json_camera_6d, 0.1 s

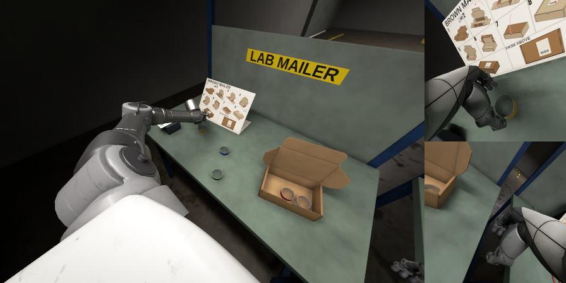R 552 414 417, 0 69 72, 75 -48 46, 50, tips 13 18 134, 25 84 136, 7 84 135, -11 84 131. L -73 -132 1036, 1 70 72, -23 70 -68, 79, tips 11 -4 134, 25 -99 136, 6 -98 136, -11 -98 131. Base. Camera 1566, 0 -70 -72
{"right": {"position": [0.552, 0.414, 0.417], "rotation": [-0.666, -0.536, 0.519, 0.746, -0.481, 0.461], "gripper": 0.050, "thumb": [0.013, 0.018, 0.134], "index": [0.025, 0.084, 0.136], "middle": [0.007, 0.084, 0.135], "ring": [-0.011, 0.084, 0.131]}, "left": {"position": [-0.073, -0.132, 1.036], "rotation": [0.973, 0.159, -0.166, -0.229, 0.698, -0.678], "gripper": 0.079, "thumb": [0.011, -0.004, 0.134], "index": [0.025, -0.099, 0.136], "middle": [0.006, -0.098, 0.136], "ring": [-0.011, -0.098, 0.131]}, "base": [0.000, 0.000, 0.000]}

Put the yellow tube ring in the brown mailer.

{"right": {"position": [0.552, 0.413, 0.417], "rotation": [-0.666, -0.536, 0.519, 0.746, -0.480, 0.461], "gripper": 0.050, "thumb": [0.013, 0.018, 0.134], "index": [0.025, 0.083, 0.135], "middle": [0.007, 0.084, 0.135], "ring": [-0.011, 0.084, 0.131]}, "left": {"position": [-0.074, -0.116, 1.054], "rotation": [0.973, 0.159, -0.166, -0.230, 0.699, -0.677], "gripper": 0.071, "thumb": [0.012, -0.009, 0.134], "index": [0.025, -0.097, 0.136], "middle": [0.006, -0.093, 0.136], "ring": [-0.011, -0.093, 0.131]}, "base": [0.000, 0.000, 0.000]}
